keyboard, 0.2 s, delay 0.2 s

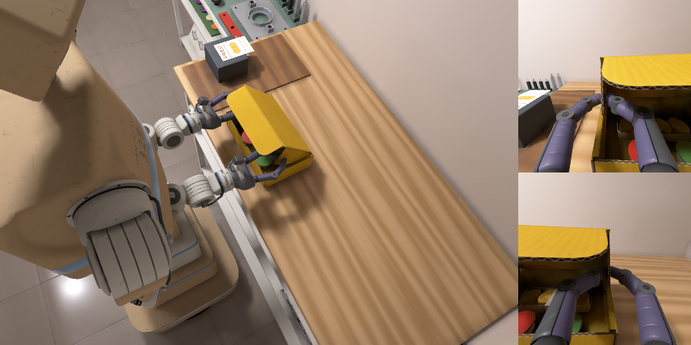R 106 809 445, 90 0 44, 44 0 -90, 0, tips 0 -3 145, 0 11 145. L 0 808 636, 85 -1 53, 53 0 -85, 0, tips 0 6 145, 0 -8 146. Base. Camera 936, 5 90 44, 100 -6 0

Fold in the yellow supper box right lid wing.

R> f1 thumb 0 -4 2 index 0 10 6
